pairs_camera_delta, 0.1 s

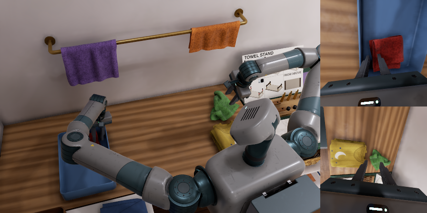R 343 -43 1445, -9 40 91, -25 -90 37, 46. L -326 169 1555, -14 73 67, -89 21 -41, 30. Base. Camera 2099, 0 -68 -73

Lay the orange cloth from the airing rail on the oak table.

R: position x=+0 y=+0 z=+0 | L: position x=+4 y=-16 z=-17 rotation rx=+2.4 ry=+3.7 rz=-2.8 | base forward=+0 left=+0 turn_left=+0.0
